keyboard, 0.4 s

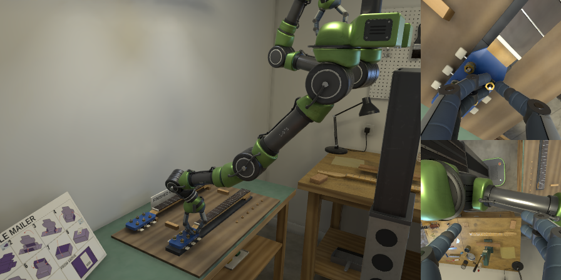R 504 -75 1456, 12 98 -13, -83 17 54, 90, tips 0 -54 146, 12 53 147, -12 53 147. L -64 745 1247, -1 100 0, 100 1 6, 6, tips 0 14 146, 12 -9 147, -12 -9 147. Base. Camera 1672, 0 27 96, 100 -1 0

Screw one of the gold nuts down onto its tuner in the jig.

L> x6 thumb 0 -8 -3 index 0 1 -2 middle 0 2 -2
